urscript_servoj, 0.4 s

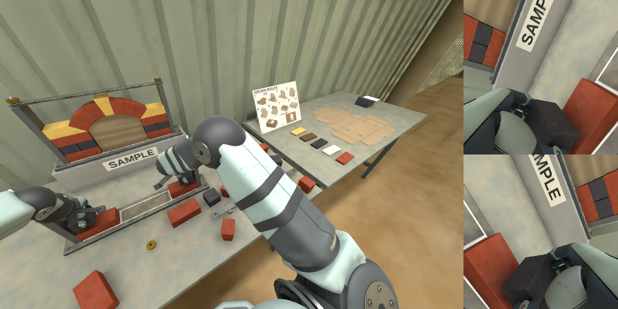R joints 128 -12 18 83 29 -8 0, 624 -106 95, 0 -25 -97, 100 0 0, 52, tips 12 6 105, 18 71 105, 4 71 105, -10 71 102. L joints 121 25 41 86 47 9 -35, 627 248 95, 0 25 -97, -100 1 0, 52, tips 12 -6 105, 17 -71 105, 3 -71 105, -10 -71 102. Torso joints 723. Base. Head -32 41. Camera 128 -44 615, 64 -41 -65, -53 -85 0
servoj([2.2287, -0.2131, 0.3167, 1.4480, 0.5139, -0.1423, -0.0028]) # right
rq_move(90) # right
set_thumb([0.012, 0.006, 0.105]) # right
set_index([0.018, 0.071, 0.105]) # right
set_middle([0.004, 0.071, 0.105]) # right
set_ring([-0.010, 0.071, 0.102]) # right
servoj([2.1036, 0.4317, 0.7104, 1.5042, 0.8257, 0.1554, -0.6150]) # left
rq_move(90) # left
set_thumb([0.012, -0.006, 0.105]) # left
set_index([0.017, -0.071, 0.105]) # left
set_middle([0.003, -0.071, 0.105]) # left
set_ring([-0.010, -0.071, 0.102]) # left
set_torso([0.723])
set_base([0.000, 0.000, 0.0000])
set_head([-0.5636, 0.7097])

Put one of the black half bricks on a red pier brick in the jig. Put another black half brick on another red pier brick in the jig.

servoj([2.1962, -0.2030, 0.2958, 1.4457, 0.4983, -0.1156, -0.0186]) # right
rq_move(136) # right
set_thumb([0.013, 0.032, 0.101]) # right
set_index([0.018, 0.058, 0.104]) # right
set_middle([0.004, 0.062, 0.103]) # right
set_ring([-0.010, 0.067, 0.102]) # right
servoj([2.0767, 0.4733, 0.6910, 1.5017, 0.7494, 0.1603, -0.6728]) # left
rq_move(136) # left
set_thumb([0.013, -0.032, 0.101]) # left
set_index([0.017, -0.057, 0.104]) # left
set_middle([0.003, -0.062, 0.104]) # left
set_ring([-0.010, -0.066, 0.102]) # left
set_base([0.000, 0.000, -0.0003])
